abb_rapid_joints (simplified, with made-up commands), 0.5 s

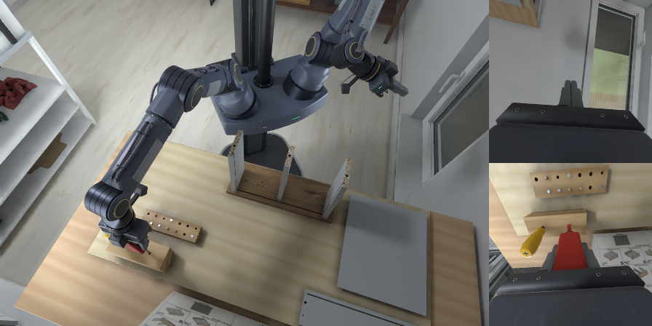R joints 21 43 -36 46 11 73 -9, 513 -609 206, 11 -9 -99, 61 79 -1, 42. L joints -14 9 23 120 -78 93 -58, 402 259 354, 44 75 -49, -87 48 -4, 0. Torso joints 560. Base. Camera 818 -393 988, -48 17 -86, 35 94 -2
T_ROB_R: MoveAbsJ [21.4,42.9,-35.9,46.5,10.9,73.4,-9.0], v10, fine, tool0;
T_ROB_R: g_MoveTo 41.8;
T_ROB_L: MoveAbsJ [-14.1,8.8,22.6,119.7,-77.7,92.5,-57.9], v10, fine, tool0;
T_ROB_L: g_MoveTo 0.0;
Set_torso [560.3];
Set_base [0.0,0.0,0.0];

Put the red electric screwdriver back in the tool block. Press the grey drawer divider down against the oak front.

T_ROB_R: MoveAbsJ [22.3,44.8,-35.0,50.3,11.6,67.7,-9.6], v100, fine, tool0;
T_ROB_R: g_MoveTo 31.9;
T_ROB_L: g_MoveTo 5.0;
